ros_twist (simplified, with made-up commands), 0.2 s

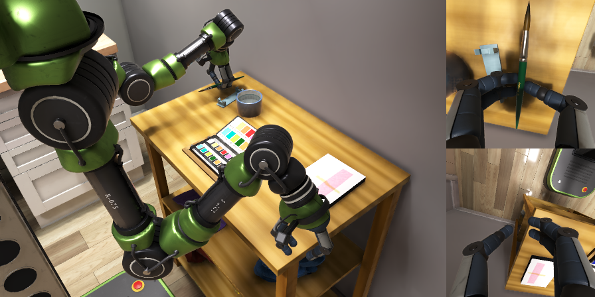R 344 -460 102, 1 0 -100, -34 94 0, 25, tips 0 -21 145, 12 21 147, -12 20 147. L 658 220 25, -9 -14 -99, 2 99 -14, 6, tips 0 12 129, 12 -11 131, -12 -11 130. Base. Camera -32 -770 771, 43 63 -65, 79 -61 -6

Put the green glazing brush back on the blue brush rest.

right_twist: {linear: {x: 0.000, y: 0.000, z: 0.000}, angular: {x: 0.00, y: 0.00, z: 0.00}}
right_gripper: {position: 0.025}
right_thumb: {thumb_x: 0.000, thumb_y: 0.000, thumb_z: 0.000}
right_index: {index_x: 0.000, index_y: 0.000, index_z: 0.000}
right_middle: {middle_x: 0.000, middle_y: 0.000, middle_z: 0.000}
left_twist: {linear: {x: 0.001, y: 0.002, z: -0.004}, angular: {x: 0.00, y: 0.00, z: 0.00}}
left_gripper: {position: 0.000}
left_thumb: {thumb_x: 0.000, thumb_y: 0.000, thumb_z: 0.000}
left_index: {index_x: 0.000, index_y: 0.000, index_z: 0.000}
left_middle: {middle_x: 0.000, middle_y: 0.000, middle_z: 0.000}
cmd_vel: {linear: {x: 0.000, y: 0.000}, angular: {z: 0.00}}
